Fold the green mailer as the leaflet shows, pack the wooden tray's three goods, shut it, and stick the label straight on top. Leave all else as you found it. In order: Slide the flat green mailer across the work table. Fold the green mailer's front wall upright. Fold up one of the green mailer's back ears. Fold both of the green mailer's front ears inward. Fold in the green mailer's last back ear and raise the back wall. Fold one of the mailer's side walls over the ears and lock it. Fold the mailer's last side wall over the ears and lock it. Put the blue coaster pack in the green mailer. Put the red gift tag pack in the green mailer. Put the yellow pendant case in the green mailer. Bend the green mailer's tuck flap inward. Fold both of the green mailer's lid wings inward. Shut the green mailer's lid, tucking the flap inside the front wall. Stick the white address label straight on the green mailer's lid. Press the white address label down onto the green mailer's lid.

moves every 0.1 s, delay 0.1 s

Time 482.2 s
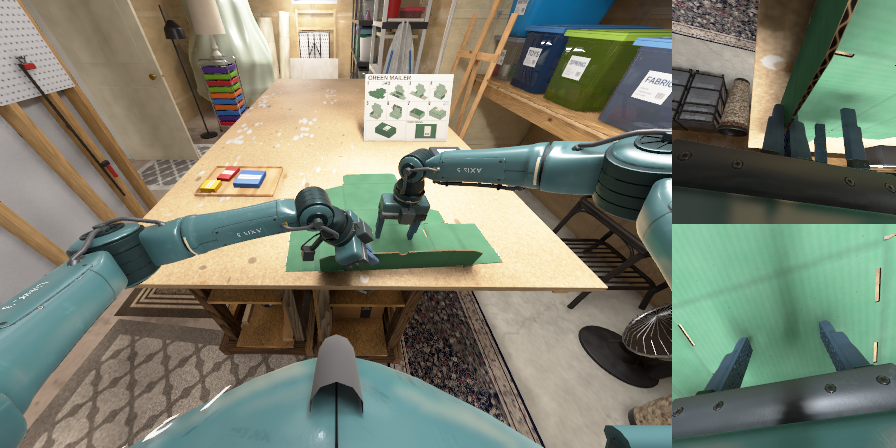C543 R538612358489599503599511499074e589534304 L521607330558580513494489599003e418567301 E500543

R514478519504515528500 L458498492499502500500
R516484524504515528500e528516481 L449500492499502500500
R516489525504514526500 L445501491499502500500
R515492524504512522500 L447501490499502500500
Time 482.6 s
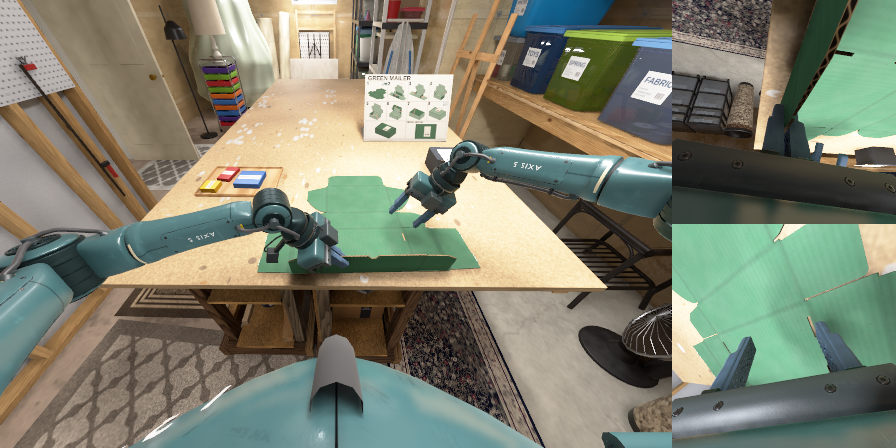C543 R546602369448584516581555478070e607541294 L499606326559580511498489599003e398566290 E500543

R512495519502508513500 L454501492499502501500
R508497513501503504500 L465501494
R503498507 L480503497
L493505499
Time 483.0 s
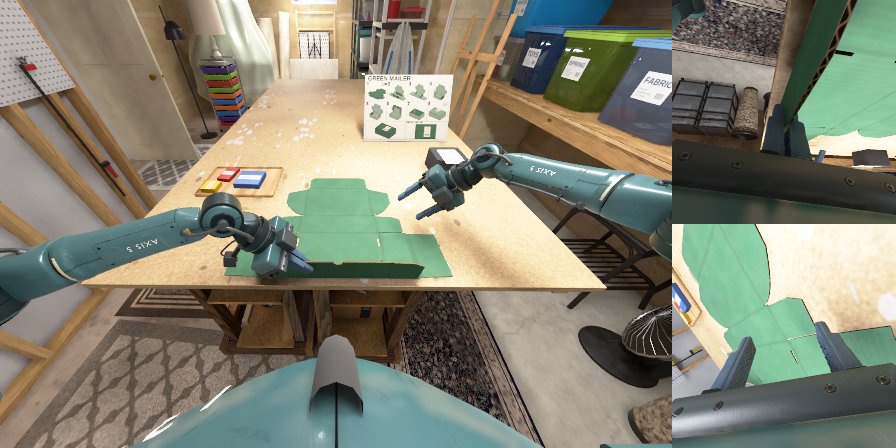C543 R550600375439577522572564474070e607545293 L484607323559580509500489599003e386563280 E500543

hold
hold
R500501500 L500501500499500500500
hold
hold
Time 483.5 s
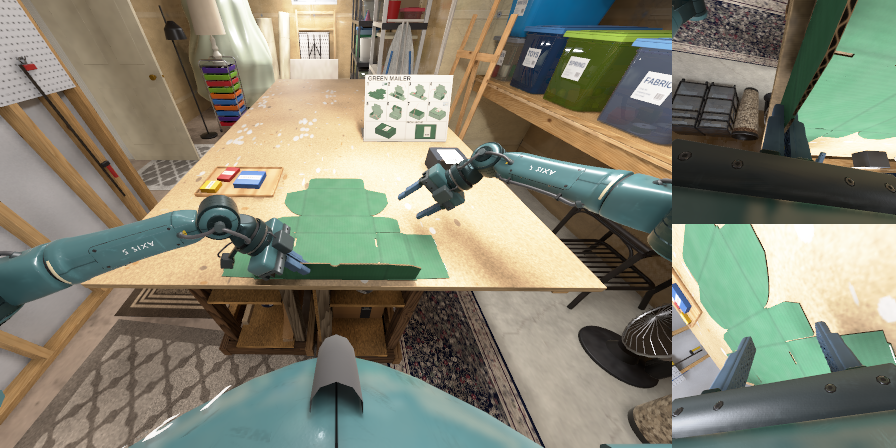C543 R550600375440577522572564474070e607545293 L483607323559580509500489599003e386563280 E500543

R497509501 L499499498505499497500
R493517502 L498498496511499494500
R492520501 L497497495513499492500
R493518501 L497497495513499492500
